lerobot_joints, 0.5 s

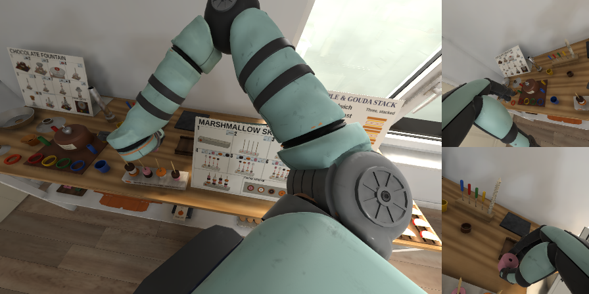R joints 120 36 -117 114 -136 89 -37, 487 -89 200, 27 18 -94, 55 -84 0, 18, tips 13 23 105, 17 53 106, 3 52 105. L joints 135 74 -81 113 135 -107 103, 415 146 519, 0 0 -100, -100 0 0, 81, tips 13 10 103, 18 -89 104, 3 -90 105. Torso joints 266. Base. Head -39 47. Camera 108 -50 607, 46 -43 -78, -62 -78 7
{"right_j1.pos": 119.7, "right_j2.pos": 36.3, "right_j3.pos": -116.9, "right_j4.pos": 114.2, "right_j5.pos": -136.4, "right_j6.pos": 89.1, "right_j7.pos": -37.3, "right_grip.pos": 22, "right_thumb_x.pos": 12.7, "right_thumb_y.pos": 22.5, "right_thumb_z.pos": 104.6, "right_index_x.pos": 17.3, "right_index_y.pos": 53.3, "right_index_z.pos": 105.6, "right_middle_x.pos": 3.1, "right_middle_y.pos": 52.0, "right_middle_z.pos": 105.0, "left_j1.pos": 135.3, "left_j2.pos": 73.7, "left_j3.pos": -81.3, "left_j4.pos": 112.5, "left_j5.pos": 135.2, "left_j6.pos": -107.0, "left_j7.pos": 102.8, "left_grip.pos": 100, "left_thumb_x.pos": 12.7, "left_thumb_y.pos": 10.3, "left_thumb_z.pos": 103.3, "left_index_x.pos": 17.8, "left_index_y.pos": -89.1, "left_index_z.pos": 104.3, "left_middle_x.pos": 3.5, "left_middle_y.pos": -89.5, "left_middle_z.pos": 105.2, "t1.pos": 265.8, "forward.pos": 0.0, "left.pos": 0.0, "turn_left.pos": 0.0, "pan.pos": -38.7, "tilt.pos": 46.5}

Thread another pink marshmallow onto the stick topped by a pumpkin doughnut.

{"right_j1.pos": 120.1, "right_j2.pos": 34.7, "right_j3.pos": -116.2, "right_j4.pos": 116.4, "right_j5.pos": -136.7, "right_j6.pos": 90.7, "right_j7.pos": -34.9, "right_grip.pos": 3, "right_thumb_x.pos": 11.7, "right_thumb_y.pos": 27.5, "right_thumb_z.pos": 103.6, "right_index_x.pos": 17.1, "right_index_y.pos": 49.0, "right_index_z.pos": 104.6, "right_middle_x.pos": 3.2, "right_middle_y.pos": 50.9, "right_middle_z.pos": 104.5, "left_j1.pos": 135.4, "left_j2.pos": 73.7, "left_j3.pos": -81.3, "left_j4.pos": 112.6, "left_j5.pos": 135.2, "left_j6.pos": -107.0, "left_j7.pos": 102.8, "left_grip.pos": 100, "left_thumb_x.pos": 12.7, "left_thumb_y.pos": 10.3, "left_thumb_z.pos": 103.3, "left_index_x.pos": 17.8, "left_index_y.pos": -89.1, "left_index_z.pos": 104.3, "left_middle_x.pos": 3.5, "left_middle_y.pos": -89.5, "left_middle_z.pos": 105.2, "t1.pos": 265.8, "forward.pos": 0.0, "left.pos": 0.0, "turn_left.pos": 0.0, "pan.pos": -38.8, "tilt.pos": 46.5}
